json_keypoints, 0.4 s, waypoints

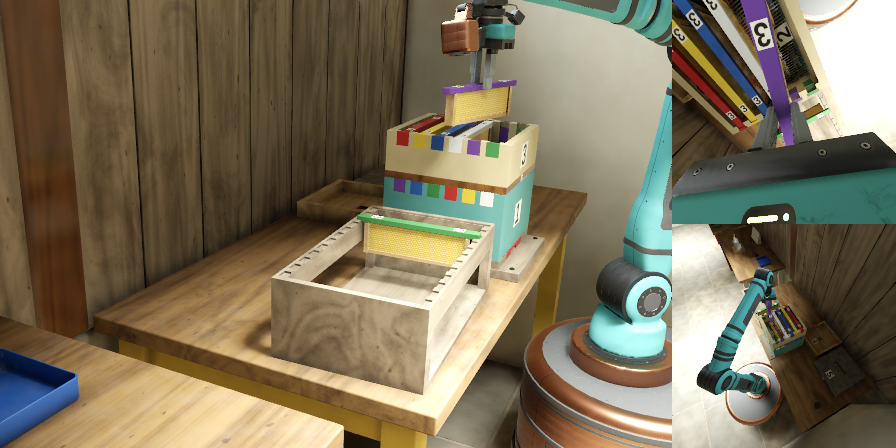R 497 150 410, 0 0 -100, -78 63 0, 19. Camera 674 1708 609, 7 -94 -32, -100 -9 3
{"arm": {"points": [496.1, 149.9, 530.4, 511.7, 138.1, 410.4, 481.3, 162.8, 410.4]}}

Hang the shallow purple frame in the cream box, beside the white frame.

{"arm": {"points": [455.8, 72.1, 509.7, 465.1, 68.7, 389.7, 446.4, 76.3, 389.7]}}
